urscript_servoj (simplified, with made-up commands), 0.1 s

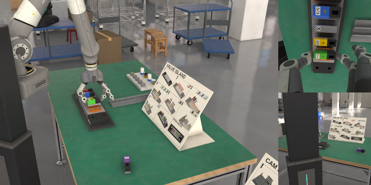R joints 26 31 -8 137 16 15 -9, 350 -196 90, 0 0 -100, 69 -72 0, 63, tips 0 -44 175, 30 95 176, 0 42 178, -30 98 175. Torso joints 865. Base. Camera -910 -951 809, 84 33 -42, 37 -93 0
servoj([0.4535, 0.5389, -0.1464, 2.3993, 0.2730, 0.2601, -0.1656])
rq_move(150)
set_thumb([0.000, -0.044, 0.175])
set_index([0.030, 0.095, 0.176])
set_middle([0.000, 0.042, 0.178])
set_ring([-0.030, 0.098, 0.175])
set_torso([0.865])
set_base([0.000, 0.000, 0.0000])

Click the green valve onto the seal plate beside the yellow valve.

servoj([0.4518, 0.5397, -0.1479, 2.3988, 0.2764, 0.2603, -0.1599])
rq_move(174)
set_thumb([0.000, -0.010, 0.166])
set_middle([0.000, -0.007, 0.160])
set_base([0.000, 0.000, 0.0002])
